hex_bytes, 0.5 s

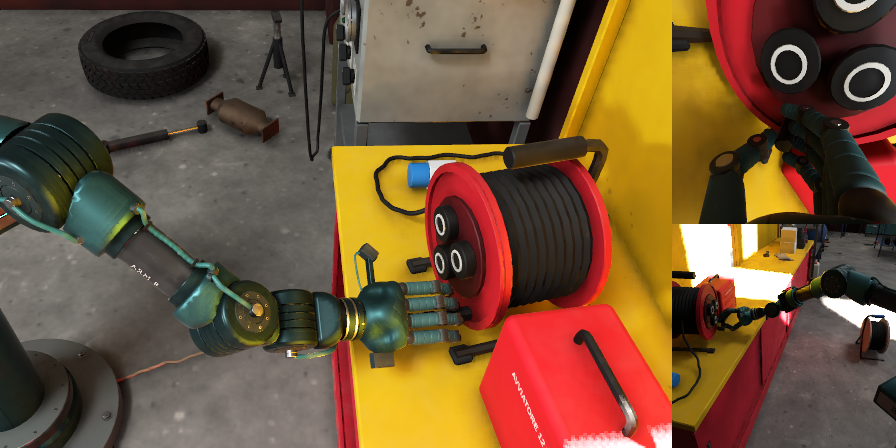R 189 728 541, 93 27 26, 36 -85 -39, 14, tips 0 -18 143, 35 5 145, 12 13 146, -12 16 147, -35 5 145. Camera 1501, 2 71 71, 100 -3 0

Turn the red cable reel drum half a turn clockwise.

9B7616847800802E20FEC80083A7E68007D97F08007CF7F18007B47EA8007D97F0
